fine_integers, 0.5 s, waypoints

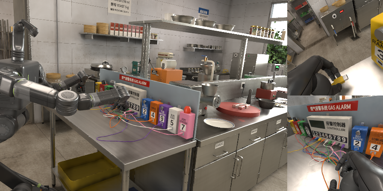R 576 17 134, -48 47 -74, 71 71 0, 14, tips 17 27 106, 17 67 108, 6 43 74, -10 40 66, -22 39 59. L 303 713 67, 18 10 -98, 50 -86 0, 11, tips 15 -33 124, 24 -59 125, 6 -59 124, -10 -43 56, -22 -42 51. Base. Camera 529 -1349 526, 16 96 -21, 99 -15 6
57617,1739,13357,-9352,-22528,-3529,1353,1746,2656,10607,1745,6700,10796,618,4318,7396,-1025,4031,6611,-2158,3872,5928,30338,71344,6688,-29648,-8016,-3045,1133,1508,-3288,12427,2383,-5916,12515,598,-5926,12439,-986,-4271,5588,-2171,-4177,5072,0,0,0

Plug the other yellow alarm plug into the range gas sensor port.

57636,1794,13328,-9352,-22534,-3524,1343,1739,2640,10607,1745,6702,10790,617,4319,7407,-1032,3985,6538,-2124,3876,5936,35468,73950,5625,-29472,-7929,-3027,10,1693,-4591,12025,2272,-5289,12311,566,-5351,12173,-999,-4296,5576,-2133,-4178,5063,10,-17,-1
